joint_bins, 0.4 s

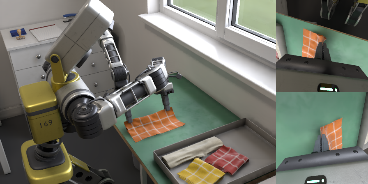R joints 98 -13 -114 53 -77 94 63, 482 24 43, 0 -37 -93, 0 -93 37, 2. L joints 110 32 -119 133 88 -44 98, 290 24 43, 0 -37 -93, 0 93 -37, 2. Torso joints 300. Base. Camera -151 -1078 875, 35 79 -50, 90 -43 -5

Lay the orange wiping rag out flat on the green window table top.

113 103 119 91 123 134 120 0 118 149 116 133 112 140 116 0 128 128 128 128
